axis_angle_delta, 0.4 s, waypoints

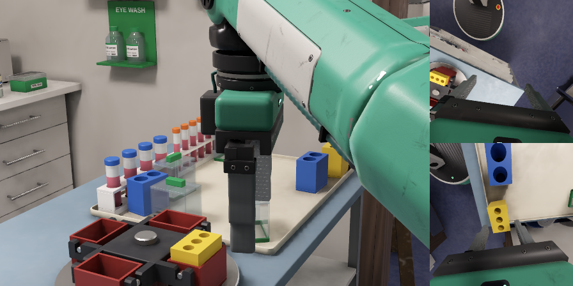R 304 -580 974, -1 -1 -100, 97 -25 0, 59. L 379 326 1133, 0 0 -100, 0 100 0, 110. Base. Camera 306 843 1354, 20 -94 -28, -98 -20 -2

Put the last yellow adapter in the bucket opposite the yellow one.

right position: -0.3 0.7 -3.5; rotation: 0.11 0.24 -0.97 0.5
left position: 0.0 0.0 0.0
base: 0.0 0.0 0.0
